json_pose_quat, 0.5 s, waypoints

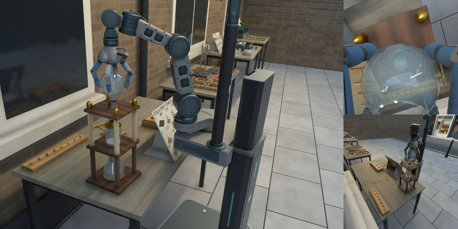R 347 395 482, 0 0 -100, 86 51 0, 100, tips 0 -59 157, 59 0 157, 0 60 158, -60 0 158. Base. Camera -442 1252 835, 46 -80 -39, -85 -52 6
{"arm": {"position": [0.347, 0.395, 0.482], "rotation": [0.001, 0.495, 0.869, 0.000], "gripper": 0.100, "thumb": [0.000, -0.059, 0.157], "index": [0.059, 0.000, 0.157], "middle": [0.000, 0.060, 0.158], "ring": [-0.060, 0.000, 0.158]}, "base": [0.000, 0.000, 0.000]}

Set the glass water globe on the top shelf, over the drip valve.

{"arm": {"position": [0.347, 0.395, 0.478], "gripper": 0.085, "thumb": [0.000, -0.048, 0.156], "index": [0.039, -0.001, 0.155], "middle": [0.001, 0.042, 0.155], "ring": [-0.042, -0.001, 0.156]}}
